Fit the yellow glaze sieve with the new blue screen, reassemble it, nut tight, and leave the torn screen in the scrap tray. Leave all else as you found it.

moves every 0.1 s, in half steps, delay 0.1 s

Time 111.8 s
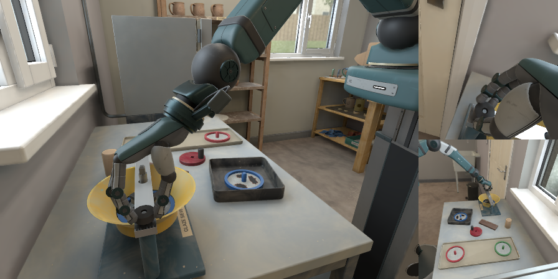C522 R477554318503593464400500490019t512530624i525562625m506566625e564452379

Rt500499500i500501500m500501500
Rt500497500i500503500m499503500
Rt500496500i500505500m499505500
Rt501494500i499508500m500507500
Rt502495500i498507500m501502500
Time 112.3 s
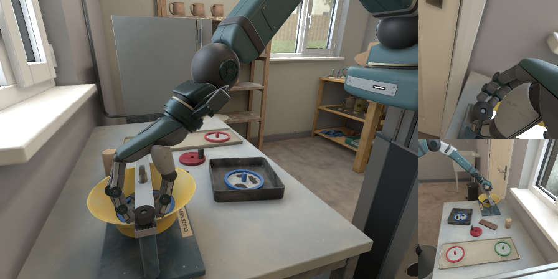C522 R477553319503593464400500491027t512526624i526566625m505569625e564452379

Rt502498500i499503500
R500500500502498500500t502500500
R500500498511488502500i500499500
R500500498519478502500
R499498496523472503500
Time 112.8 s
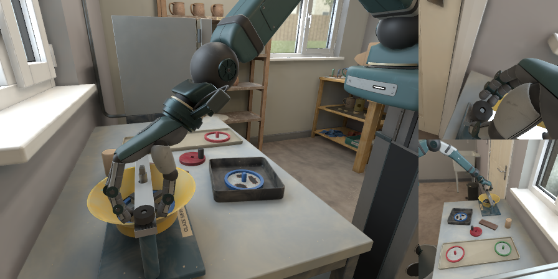C522 R477554319504594467401500488035t515522624i524571625m506571625e564452379

R499498496524470505500
R499498496522470507500
R501500498520470507500
R501500498520470507500
R501500496519470510500
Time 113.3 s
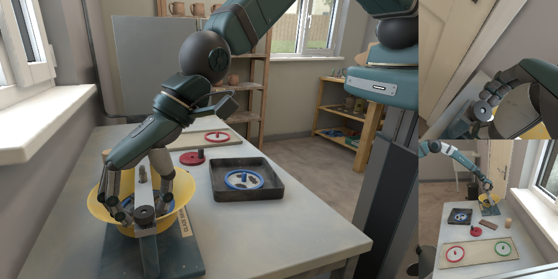C522 R477554319504599489408500461034t515522624i524571625m506571625e564454378

R501498496517470510500
R503498497517472510500
R501498498510482506500
hold
R500500500500500500500
